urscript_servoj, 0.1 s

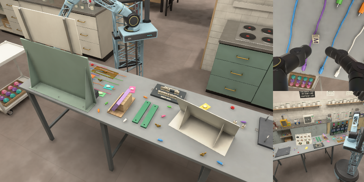R joints 88 47 -10 96 20 37 -81, 24 -711 101, 8 -3 -100, 87 -49 8, 27, tips 0 -26 176, 30 124 157, 0 24 178, -30 122 159. Torso joints 633. Base. Camera 1905 -543 1192, -71 23 -66, 31 95 -1
servoj([1.5325, 0.8282, -0.1667, 1.6825, 0.3444, 0.6414, -1.4122])
rq_move(210)
set_thumb([0.000, -0.026, 0.176])
set_index([0.030, 0.124, 0.157])
set_middle([0.000, 0.024, 0.178])
set_ring([-0.030, 0.122, 0.159])
set_torso([0.633])
set_base([0.000, 0.000, 0.0000])

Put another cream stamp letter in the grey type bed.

servoj([1.5361, 0.8353, -0.1633, 1.6832, 0.3477, 0.6228, -1.4162])
set_thumb([0.000, -0.027, 0.176])
set_ring([-0.030, 0.125, 0.156])
set_base([0.000, 0.000, -0.0003])
